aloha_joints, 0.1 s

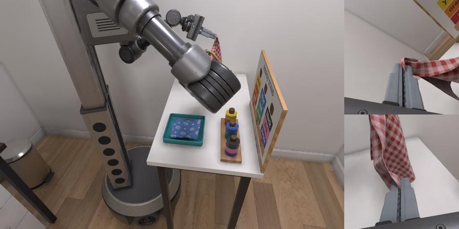R joints 48 41 -109 117 26 -32 -142, 444 -67 971, 59 66 -46, 79 -59 15, 2. L joints -2 -2 -34 131 29 -62 90, 495 64 1104, 86 -32 -40, -48 -24 -84, 2. Torso joints 907. Base. Camera 122 -893 1451, 11 77 -63, 98 -19 -6
[-0.028, -0.043, -0.585, 2.294, 0.505, -1.076, 1.569, 0.02, 0.832, 0.718, -1.902, 2.044, 0.454, -0.559, -2.478, 0.02, 0.907, 0.000, 0.000, 0.000]

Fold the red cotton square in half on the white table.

[-0.063, -0.010, -0.578, 2.315, 0.465, -1.061, 1.634, 0.02, 0.886, 0.748, -1.919, 2.132, 0.371, -0.644, -2.463, 0.00, 0.906, 0.000, 0.000, 0.000]
